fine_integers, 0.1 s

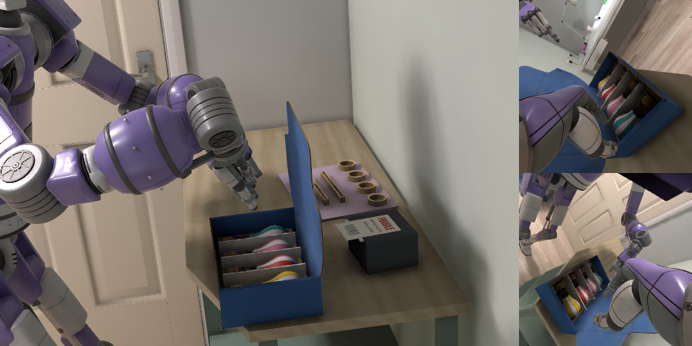R 508 -301 271, 38 17 -91, -41 91 0, 18, tips 15 24 125, 15 70 126, 6 43 74, -10 40 66. L 489 34 139, 41 8 -91, -17 99 1, 20, tips 15 -22 125, 15 -71 126, 6 -43 74, -10 -40 66. Base. Camera 632 -1491 815, -7 92 -39, 100 4 -9
50823,-30061,27064,-5683,26555,1280,1789,1506,2365,12466,1531,6981,12556,650,4327,7397,-986,4034,6585,48860,3382,13949,-2283,27041,648,1981,1460,-2230,12480,1484,-7112,12553,634,-4310,7385,-985,-4032,6587,0,0,0

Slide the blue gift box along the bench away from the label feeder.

50801,-30039,27073,-5681,26552,1283,1744,1519,2374,12467,1525,6957,12551,642,4273,7358,-989,4033,6595,48856,3397,13749,-2291,27039,650,1894,1456,-2335,12479,1458,-7089,12546,629,-4316,7402,-984,-4042,6572,-8,-3,4
